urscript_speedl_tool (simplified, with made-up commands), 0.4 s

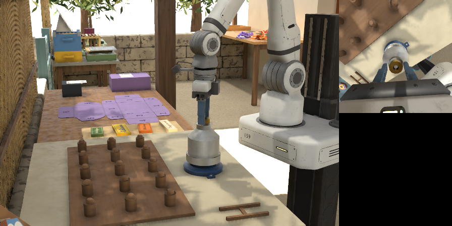R 100 357 1210, 0 100 0, 29 0 96, 46. Camera 511, 0 27 96, 100 1 0

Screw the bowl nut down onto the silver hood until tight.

speedl(in_tool([0.001, 0.002, -0.002, 0.00, 0.00, -0.02]), a=5)
rq_move(197)
